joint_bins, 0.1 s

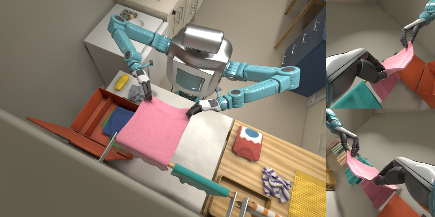R joints 155 56 -120 117 77 -13 47, 517 -103 501, 53 53 -67, 47 47 75, 0, tips 14 43 125, 19 56 126, 4 54 127. L joints 170 49 -140 117 6 -2 125, 516 106 501, 53 -53 -67, -47 47 -75, 0, tips 15 -37 124, 22 -48 125, 5 -45 125. Torso joints 272. Base. Camera 863 126 1278, -38 -17 -91, -43 90 2

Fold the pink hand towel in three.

122 129 135 127 131 124 123 0 128 128 128 128 128 128 128 128 128 128 128 128 127 133 129 123 0 128 128 128 128 128 128 128 128 128 130 128 128 128
